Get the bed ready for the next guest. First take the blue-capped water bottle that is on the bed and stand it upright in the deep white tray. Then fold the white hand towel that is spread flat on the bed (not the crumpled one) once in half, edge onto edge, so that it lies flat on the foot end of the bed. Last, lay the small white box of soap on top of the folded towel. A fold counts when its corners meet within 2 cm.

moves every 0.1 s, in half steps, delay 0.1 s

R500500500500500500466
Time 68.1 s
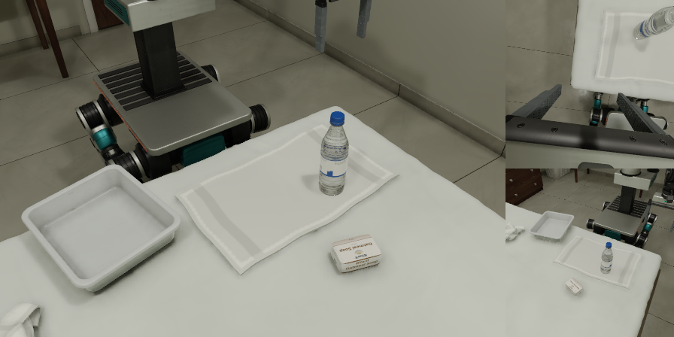C540 R552633539500600500416500446128e484513566

R498498484500498500500
R494496456500496500500
R490492431500494500500
R485490413500494500500
R484488407500494500500
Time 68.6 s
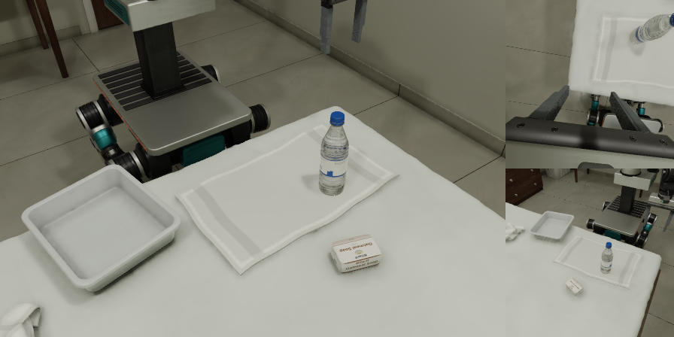C540 R551632532500600500417500445094e484513564

R483488401498492500500
R484488397498492499500
R482488391498492499500
R481488387500492498500
R480488381500490500500
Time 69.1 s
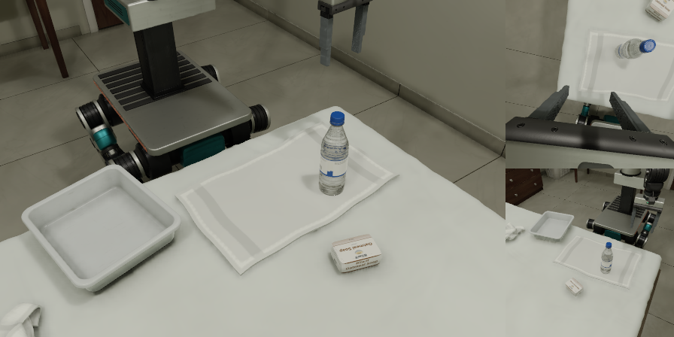C540 R548629512501600499420500440094e482517554

R481490377500490500500
R480490373498490500500
R480492373498490499500
R481494377498490499500
R481498385498490499500
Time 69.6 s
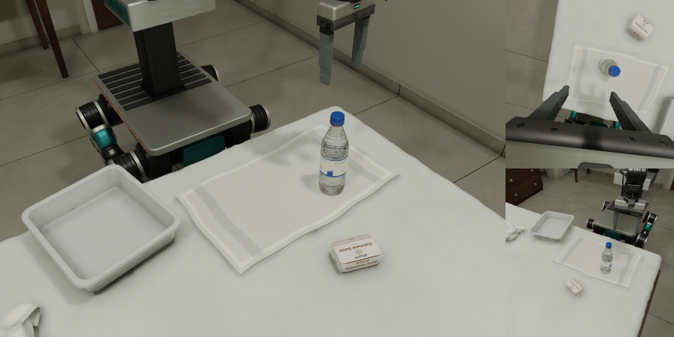C540 R544627486501600499424500435094e480526542

R483500393498492500500
R485500419498494500500
R492500450
hold
hold
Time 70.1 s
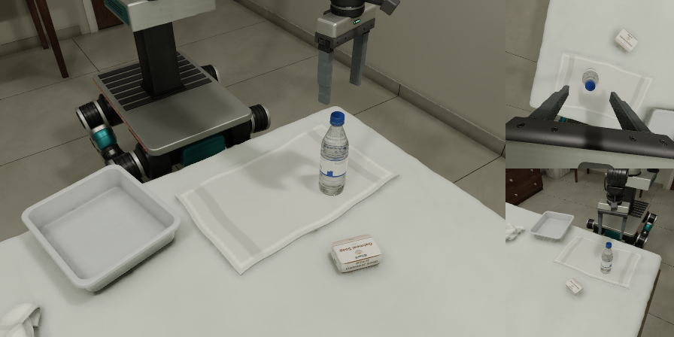C540 R541627469501600499428500431094e480539532

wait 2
R500502500
R500512500e498510500
R500528500e498526499
R500544500e498542499
R500550500e500548500
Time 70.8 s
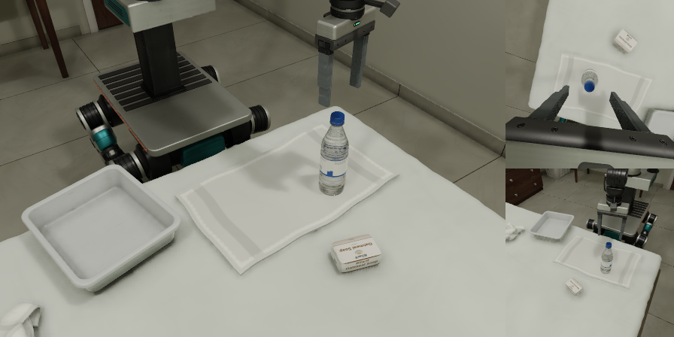C540 R541629469501600498428500431094e480541531

R500544500e500546500
R500528500e500532502
hold
R500502500
hold
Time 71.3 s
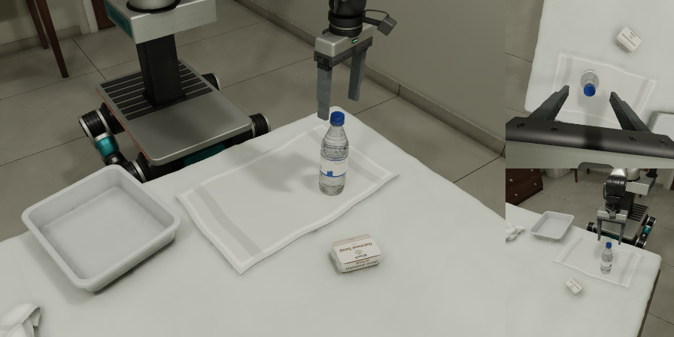C540 R541636469501600498428500431094e480549531

hold
R500534500500500500497
R502568500
R502594500500500500497
R501596498
R500590500500500500497
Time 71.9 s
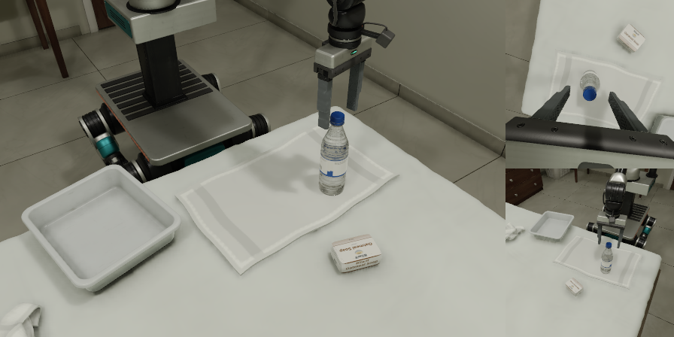C540 R542645469501600499428500431089e481552530

R500586500
R502578500500500500497
R502572500
R501566498500500498497
R501558498
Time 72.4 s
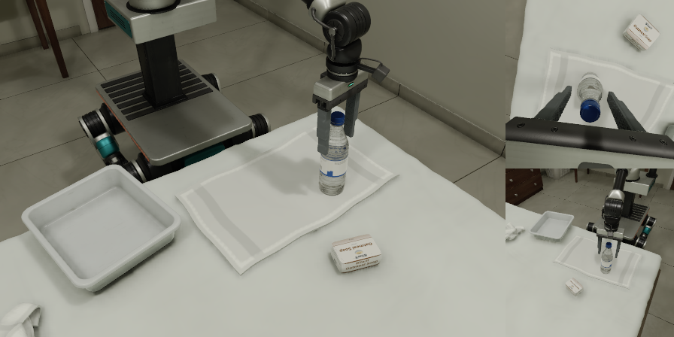C540 R542662468501600499428500431083e483562528

R501540498500500498497
hold
R500506500
R500500500500500500497
hold
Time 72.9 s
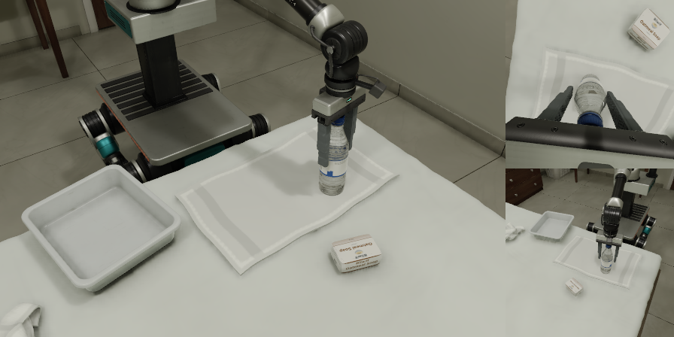C540 R542670468502600499428500431077e483566528

R500500500500500500497
hold
R500500500500500500497
R500500500
R500500500500500500497
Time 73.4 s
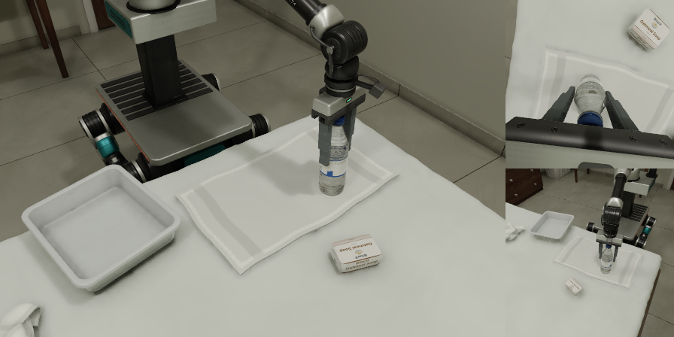C540 R542670468502600499428500431068e483566528

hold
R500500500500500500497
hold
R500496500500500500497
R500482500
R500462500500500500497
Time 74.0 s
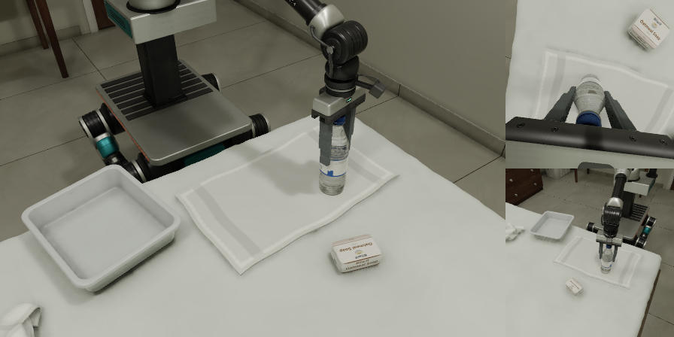C540 R542670468501600499428500431063e483566528

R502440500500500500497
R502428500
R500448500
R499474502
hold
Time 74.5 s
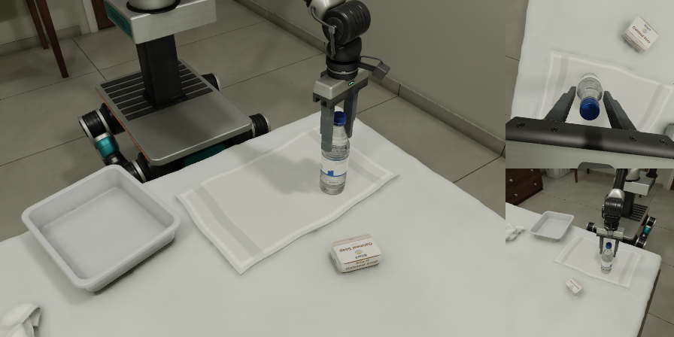C540 R542659468501600498428500431063e482560529

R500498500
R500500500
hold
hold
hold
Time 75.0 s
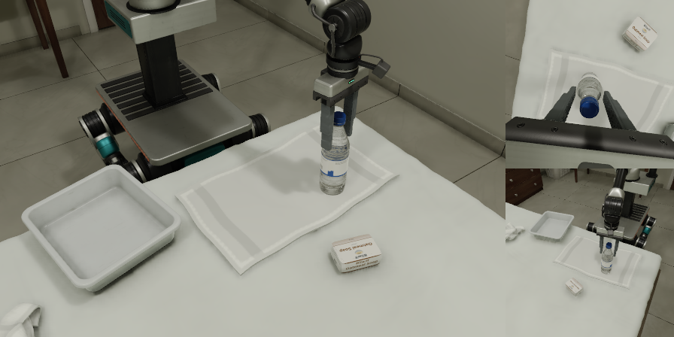C540 R542658468501600499428500431063e482560529

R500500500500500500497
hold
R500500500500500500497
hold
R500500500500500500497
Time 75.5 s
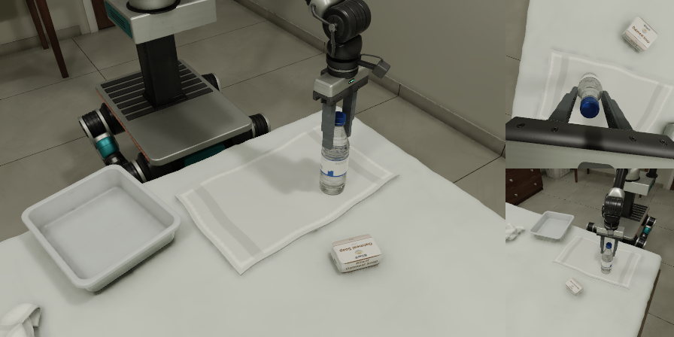C540 R542658468501600499428500431055e482560529

R500500500500500500528
hold
hold
hold
R500512500500500500497
R502536500
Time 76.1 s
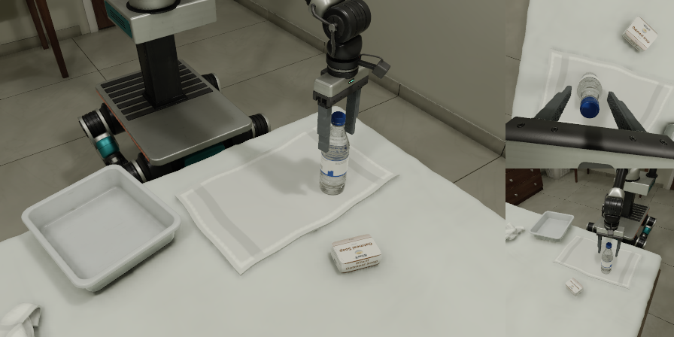C540 R542658468501600499428500431083e482560529

R502558500500500500497
R502564500500500500497
R502554500500500500497
R502532500500498500497
hold
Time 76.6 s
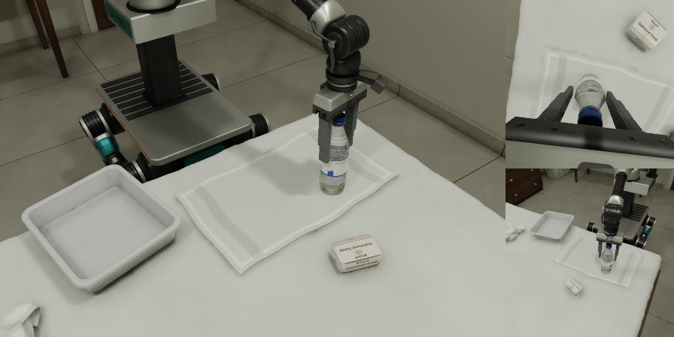C540 R542668468501600499428500431075e483566528

hold
R500502500500500500497
hold
R500500500500500500497
hold
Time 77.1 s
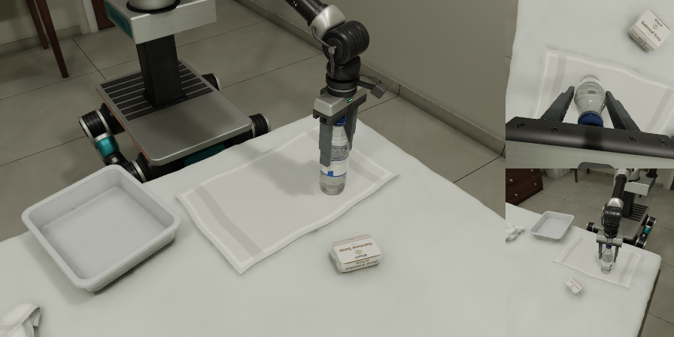C540 R542670468501600499428500430071e484568528

R500500500500500500497
hold
R500500500500500500497
hold
R500500500500500500497
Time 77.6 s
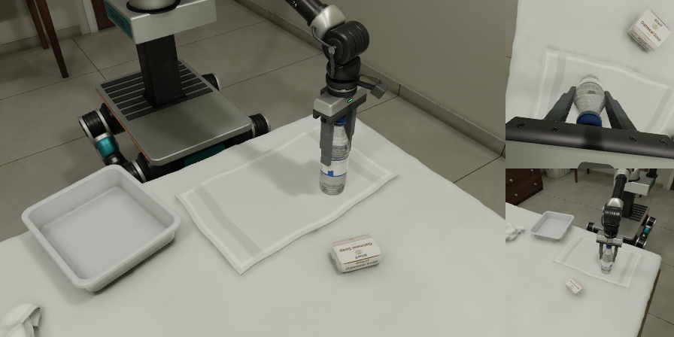C540 R542670468501600499428500430063e484568528

hold
R500492500500500500497
R500474500
R500454500500500500497
R502432500500500498497
R502428500
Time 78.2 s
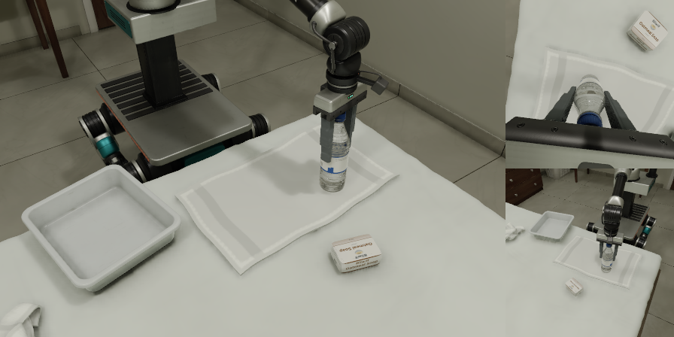C540 R542666468501600499428500430062e484566528

R500448500
hold
hold
hold
hold
R473478492
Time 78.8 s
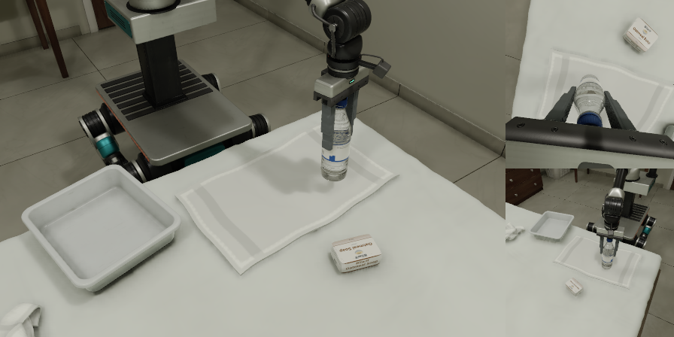C540 R542658468502600499428500430062e482560529

R445460484
R412444476
R395442472500502500500
R378450472500510502500
R366460466500518502500
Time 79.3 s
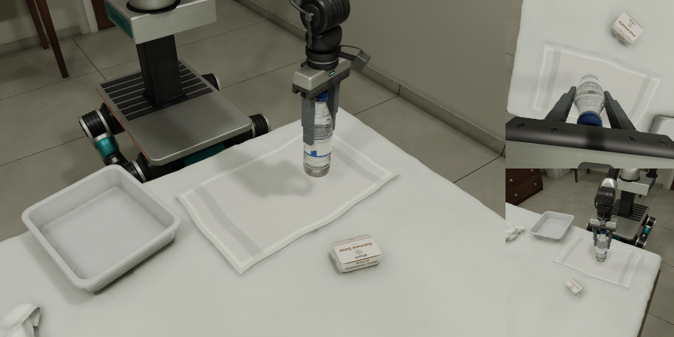C540 R529651464502600498428500431062e476549528

R358476466500526502500
R355488463500530500500
R356494465500530500500
R355496463500530500500
R353496463500530502500
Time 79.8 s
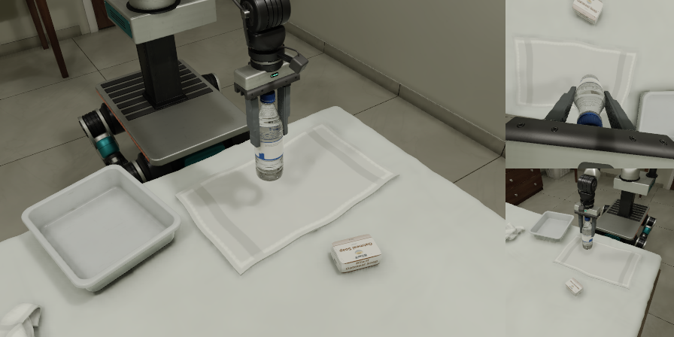C540 R500647457502600498416500445062e462536526

R353496463500530502500
R356496465500530502500
R355496463500530500500
R355496463500530500500
R355496463500530500500
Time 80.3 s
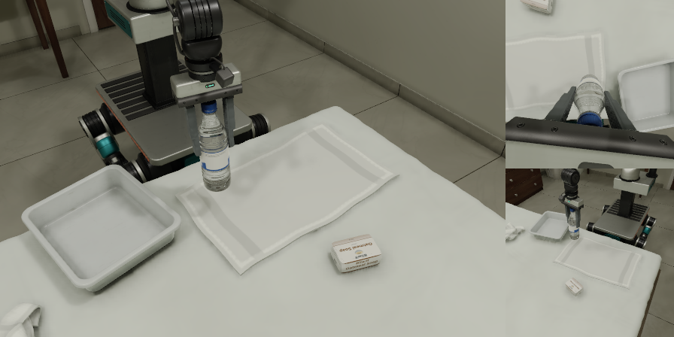C540 R471647449501600498407500464062e449531523

R356496465500530502500
R353496463500530502500
R355498463500530502500
R355498463500530500500
R355498463500530500500
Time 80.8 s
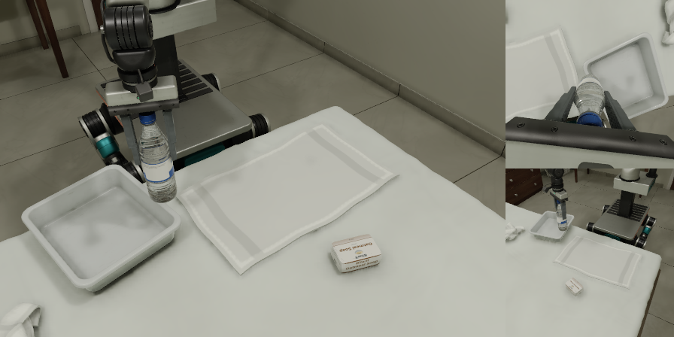C540 R441647441500600498401500485062e436532519

R356498465498530500500
R360510464498530500500
R371528467498530500500
R406558475
R443584487500512500500
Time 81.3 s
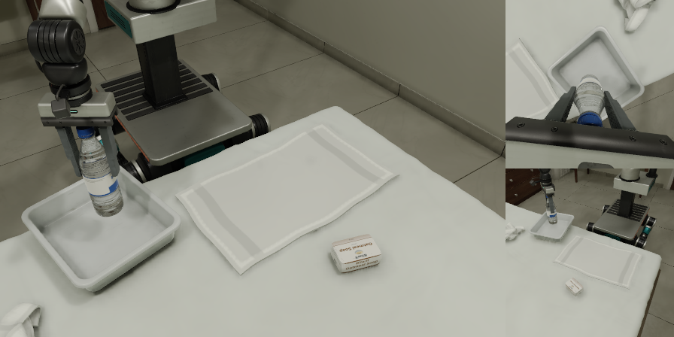C540 R413650434500600498400500506062e423538514

R476590495
R491584498
R498566499
R502548500
R502528500
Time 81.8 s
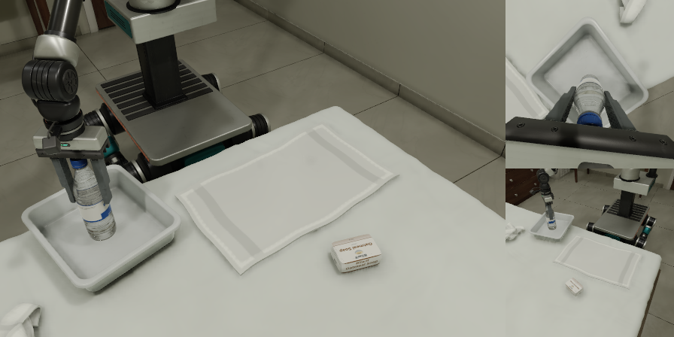C540 R408667433500600498400500509062e419550509

hold
hold
hold
R500502502500500500538
hold
hold
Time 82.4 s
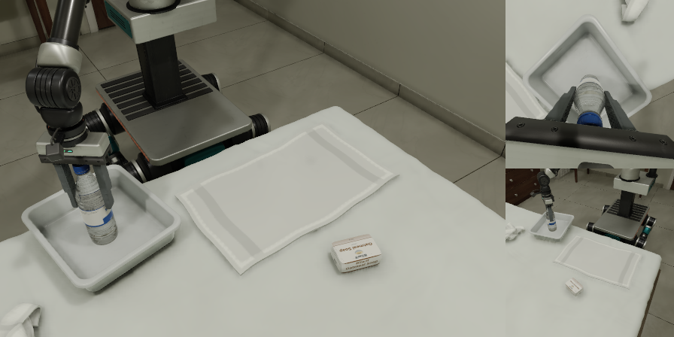C540 R408670433500600498400500509066e419552508

R500502500
hold
hold
R500484500
R500452500
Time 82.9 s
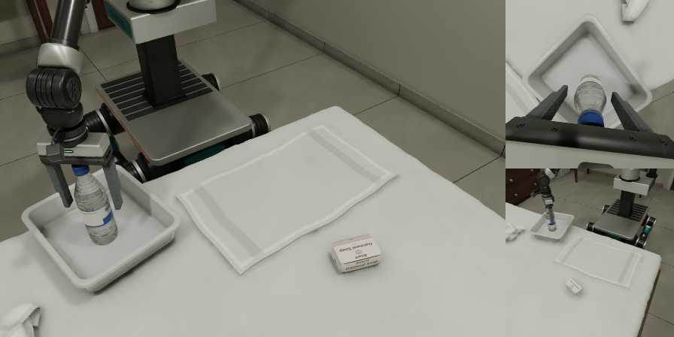C540 R408670433500600498400500509100e419552508

R500420502
R500398502
R501384504
R501376504
R516380517500498500500
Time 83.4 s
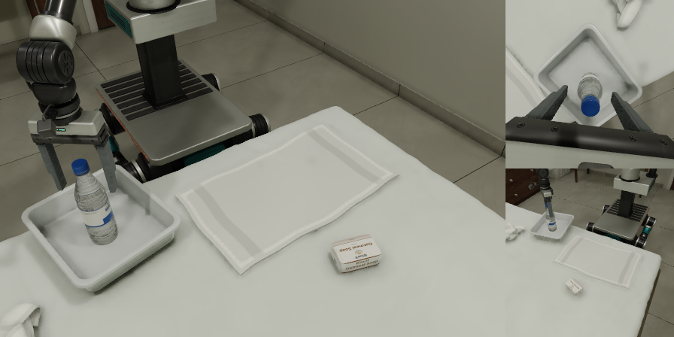C540 R408655433500600498400500509100e420543511

R544396537502494500500
R576428560502488500500
R601464577502486500500
R613492584502484500500
R618508589502484500500
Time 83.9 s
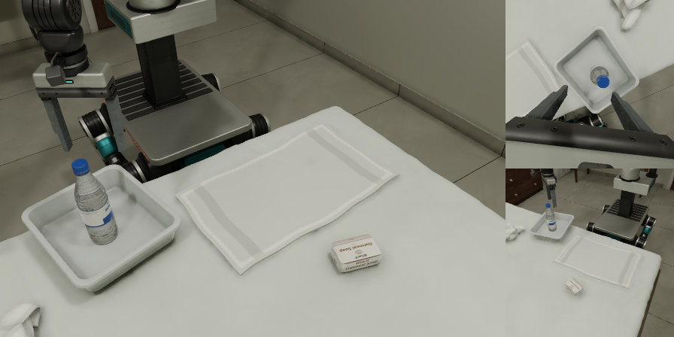C540 R418636441500600498400500504100e425527521

R620514591502482500500
R620518591500482500500
R620522589500482500500
R618528589500482500500
R618534589502482500460
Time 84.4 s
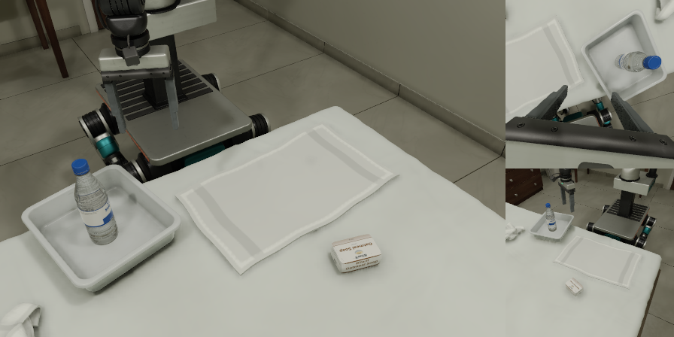C540 R442639459500600498400500492100e435517532

R616538590502482500460
R615542588502482500460
R613546586502482500460
R613550584502482500477
R613552584500482500500
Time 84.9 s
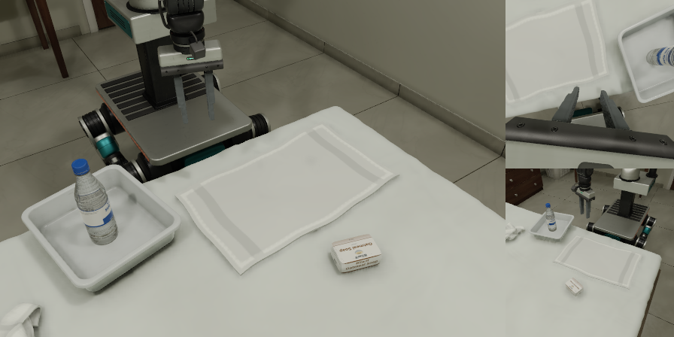C540 R466647477500600499402500480038e446514538

R615552584500482500500
R613552586500482500500
R613552586502482500500
R611552587502482500500
R613552584500482500500
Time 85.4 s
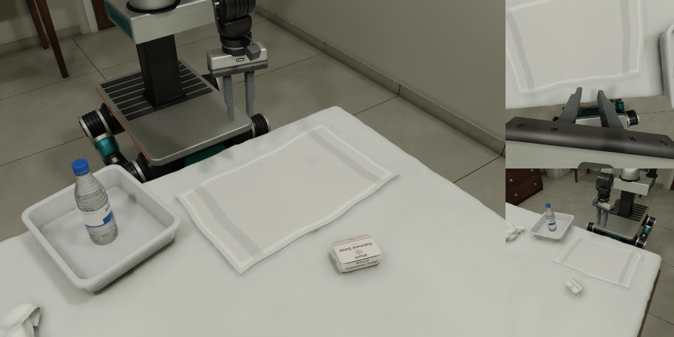C540 R489657494500600499406500467036e459518541

R613552584500482500500
R615552584500482500500
R613552586502482500500
R613552586501482498500
R613552586500482498500
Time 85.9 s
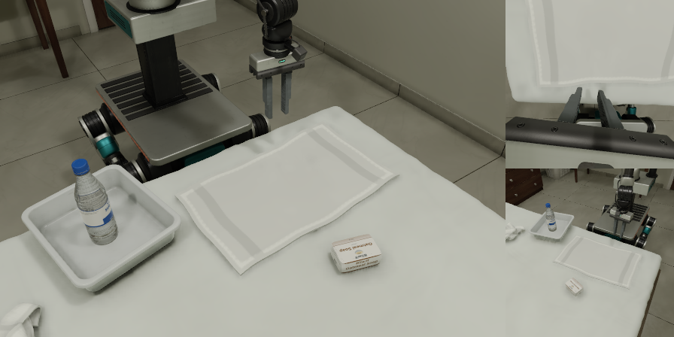C540 R512668512499600500410499455036e475525547

R613552584500484498500
R610552583500486500500
R603548576
R593542570
R570532553
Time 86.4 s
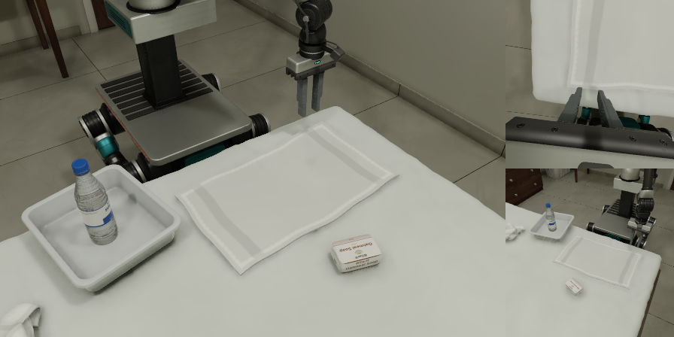C540 R532678527500600500415500447036e490536555

R541520533
R517508512
hold
hold
hold
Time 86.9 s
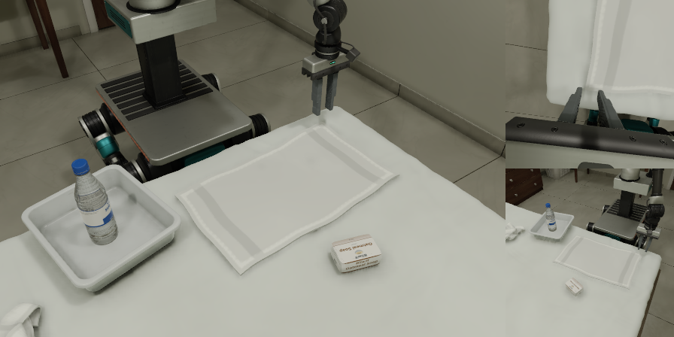C540 R543683536500600500416500446036e496541559

R500500500
hold
R500514500500498500500
R501536498500496500500
R501556498500494500500
R501560496500494500500
R501556498
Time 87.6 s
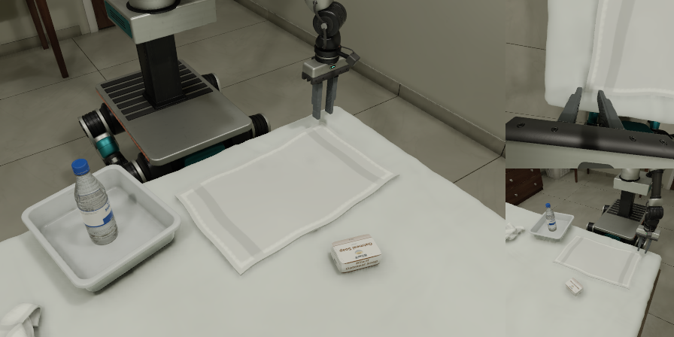C540 R543687536500600500417500444036e497545558

R501546498
R502532500
hold
hold
hold
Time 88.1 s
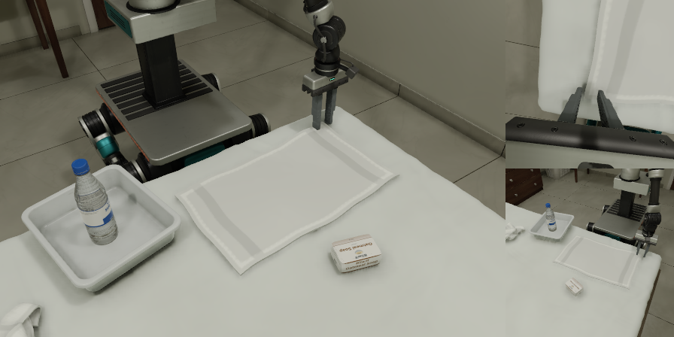C540 R544695535500600500418500443036e499551556

R500512500500500500464
hold
hold
hold
R497510503
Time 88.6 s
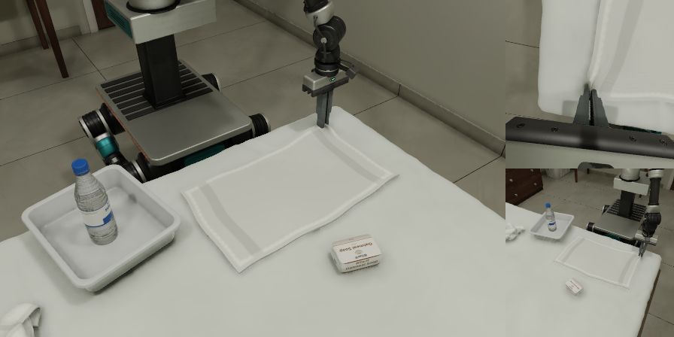C540 R544695535500600500418500443004e499551556

R492500500
R485486495
R475470491
R472454486
R469446483
R469444483
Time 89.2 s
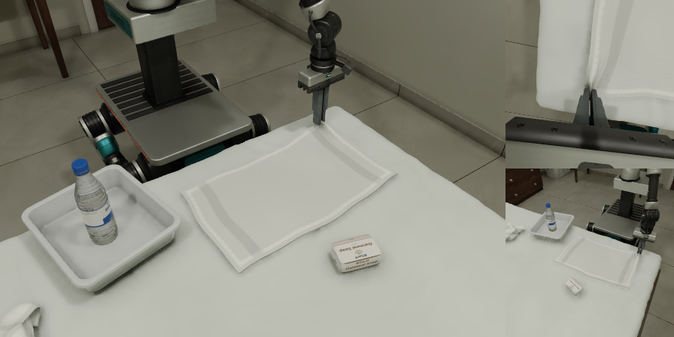C540 R540690533500600500418500443004e497547556

R477458489
R486476495
hold
hold
hold
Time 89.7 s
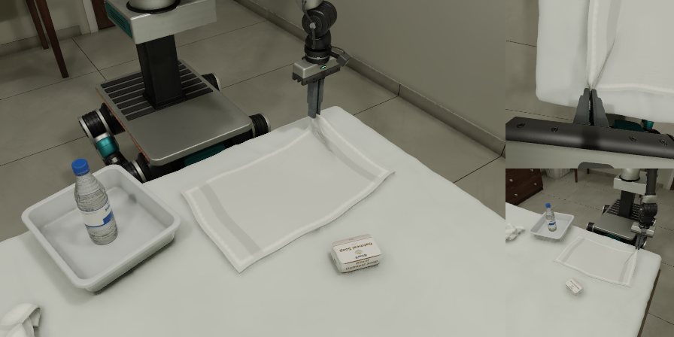C540 R537683532500600500418500443004e493540555

R471486492
R443472487498500500500
R417460479498500499500
R404456478
R394456470
R386458463498500500500
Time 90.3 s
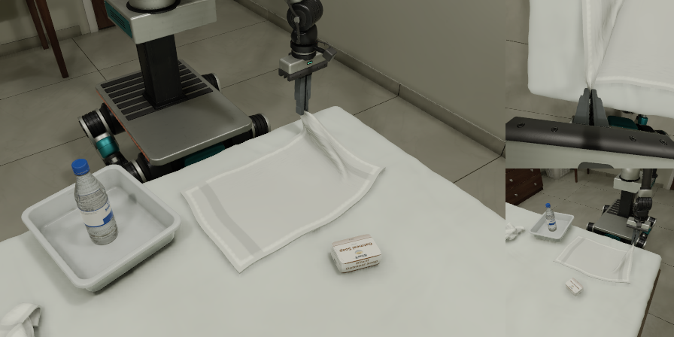C540 R526678529501600499418500443004e486532553

R381466457
R377474451498502499500
R375482443498502499500
R378488437
R382494429498500499500
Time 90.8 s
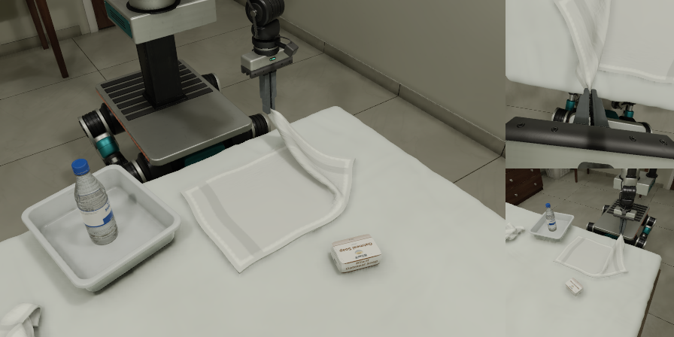C540 R502671520502600498418500443004e471521547

R387500424
R394508418496500499500
R401512413
R406518409
R412522408498502500500
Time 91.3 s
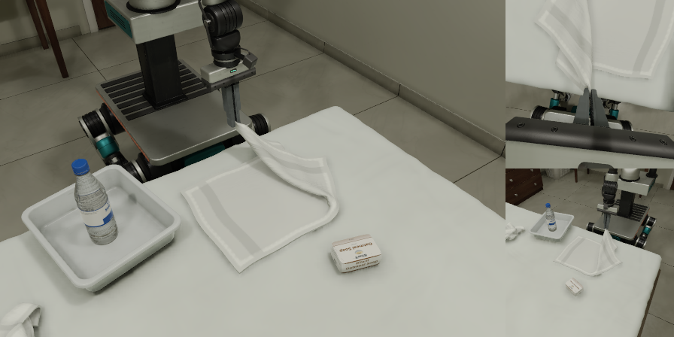C540 R479671504503600496418500443004e455520536

R421526410
R428526412498502499500
R437528416
R443526425
R463520449498500500500
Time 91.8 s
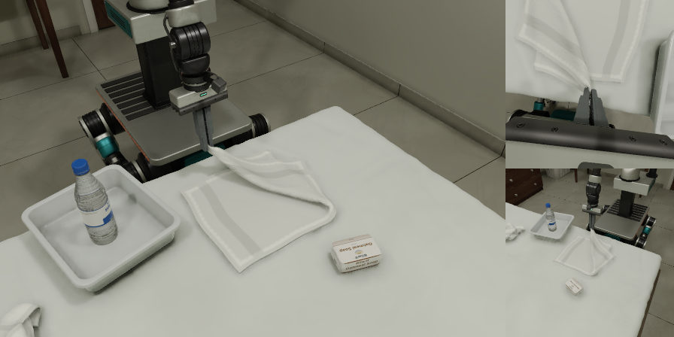C540 R463676486504600495417500444004e443527525

hold
R494504491
hold
hold
hold
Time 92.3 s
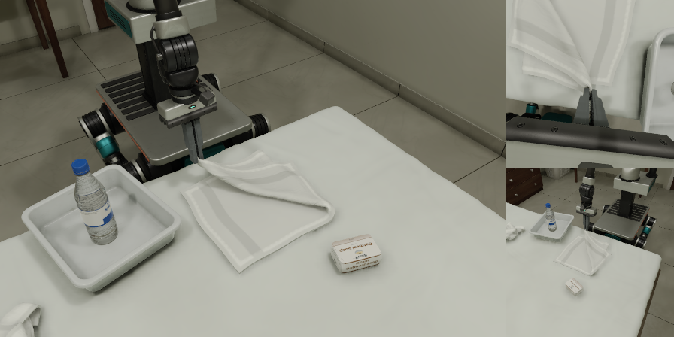C540 R458679479504600494418500443004e439530521

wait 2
R494512485
R491526471
R486540460
R486546460
R487546464
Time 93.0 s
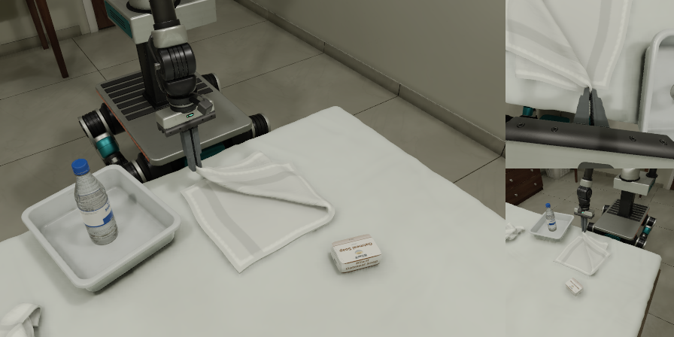C540 R457683475504600495418500443004e438534518

R491544469
R494540477
R496534482498500500526
R498524490
hold
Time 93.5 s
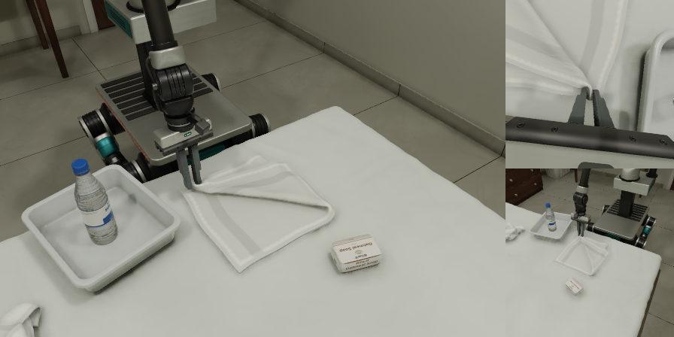C540 R455692469504600494418500443026e437543513

hold
R500496498
R500476498
R502452501500498500500
R518432514500488500500
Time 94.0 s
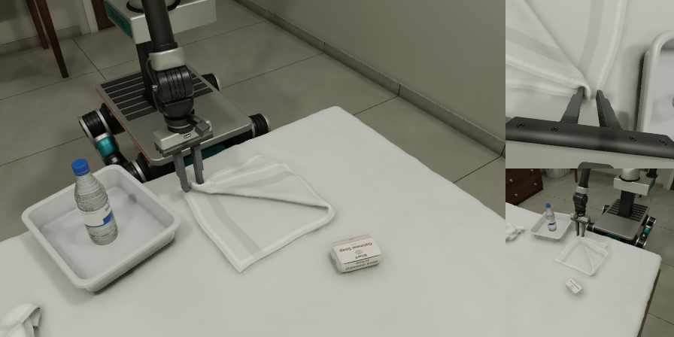C540 R455691469504600494418499443030e438543513

R538424528502476500506
R558432537502464501500
R571448541500456502500
R577470537501452504500
R575488529500450502500
